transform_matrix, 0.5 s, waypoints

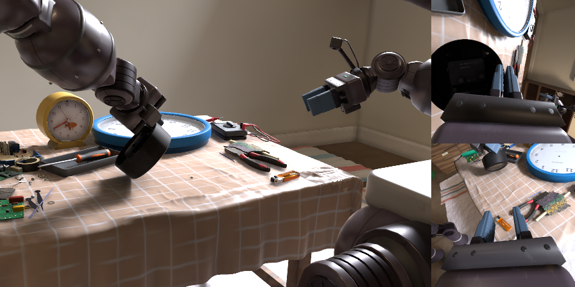R 572 -113 616, 40 81 -42, 89 -45 0, 36. L 715 198 571, 52 -64 -57, -3 -68 73, 6. Camera -236 610 812, 83 -50 -27, -50 -86 4
right matrix: 0.188 0.895 0.405 0.572 0.380 -0.446 0.810 -0.113 0.906 0.002 -0.423 0.616; gripper: 0.036
left matrix: 0.855 -0.026 0.517 0.715 0.363 -0.681 -0.635 0.198 0.369 0.731 -0.573 0.571; gripper: 0.006

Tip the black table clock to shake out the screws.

right matrix: 0.188 0.895 0.405 0.572 0.380 -0.446 0.810 -0.113 0.906 0.001 -0.424 0.616
left matrix: 0.789 0.253 0.560 0.732 0.612 -0.405 -0.679 0.229 0.055 0.879 -0.474 0.576; gripper: 0.000
